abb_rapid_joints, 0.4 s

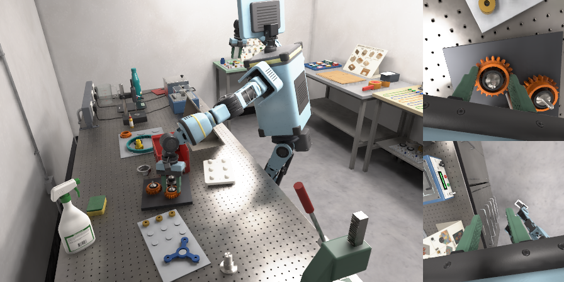R joints 130 54 -78 118 -69 108 112, 367 -250 365, 19 -1 -98, -69 -72 -12, 41. L joints 60 95 -75 46 -77 66 -123, 180 875 54, -6 19 -98, 96 26 0, 51. Torso joints 495. Base. Camera -506 1732 833, 43 -78 -46, -88 -46 -5
T_ROB_R: MoveAbsJ [130.2,54.2,-77.7,117.6,-69.0,108.4,112.0], vmax, fine, tool0;
T_ROB_R: g_MoveTo 41.3;
T_ROB_L: MoveAbsJ [59.6,94.5,-75.3,45.7,-76.9,66.0,-123.1], vmax, fine, tool0;
T_ROB_L: g_MoveTo 50.6;
Set_torso [495.0];
Set_base [0.0,0.0,0.0];

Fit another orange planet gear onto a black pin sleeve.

T_ROB_R: MoveAbsJ [130.2,54.1,-77.7,117.5,-69.0,108.4,112.1], vmax, fine, tool0;
T_ROB_L: MoveAbsJ [59.3,94.5,-75.7,46.0,-76.6,65.3,-122.9], vmax, fine, tool0;
T_ROB_L: g_MoveTo 60.6;
